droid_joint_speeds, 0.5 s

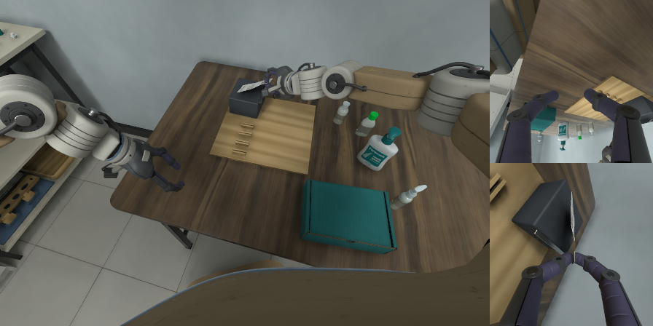R joints 67 32 -87 66 -15 -23 88, 670 -245 147, 80 18 -57, 56 13 82, 0, tips 0 -5 146, 0 8 147. L joints 76 28 -85 96 -63 -4 -22, 399 77 141, 4 -47 -88, 100 9 0, 36, tips 0 27 146, 0 -26 146. Torso joints 536. Base. Head -14 57. Camera 88 -18 632, 52 -13 -84, -25 -97 0

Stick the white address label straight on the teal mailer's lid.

[0.06, 0.23, 0.07, 0.54, -0.19, -0.12, -0.02, 1.00, 0.000, 0.000, 0.000, 0.000, 0.000, 0.000, 0.00, 0.00, 0.00, 0.00, 0.00, 0.00, 0.00, 0.71, 0.000, 0.000, 0.000, 0.000, 0.000, 0.000, 0.000, 0.000, 0.000, 0.000, 0.00, 0.00]
